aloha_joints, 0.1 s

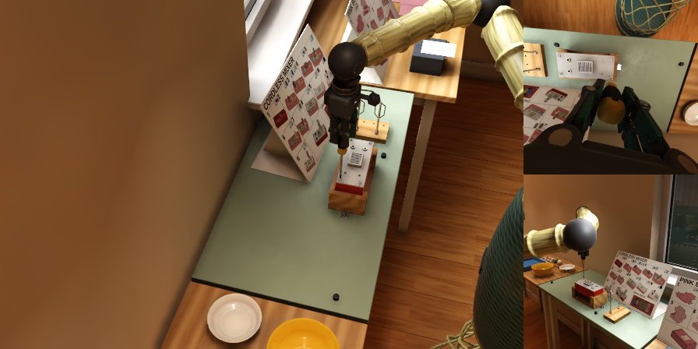R joints 113 56 82 119 -71 -93 -112, 610 -217 283, -3 1 -100, 8 100 1, 31. Torso joints 626. Base. Camera 286 888 1393, 31 -60 -74, -91 -42 -4
[1.980, 0.970, 1.423, 2.082, -1.247, -1.631, -1.960, 0.28, 0.626, 0.000, 0.000, 0.000]

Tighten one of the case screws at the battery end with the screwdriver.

[1.952, 0.969, 1.448, 2.083, -1.261, -1.647, -2.274, 0.19, 0.626, 0.000, 0.000, 0.000]
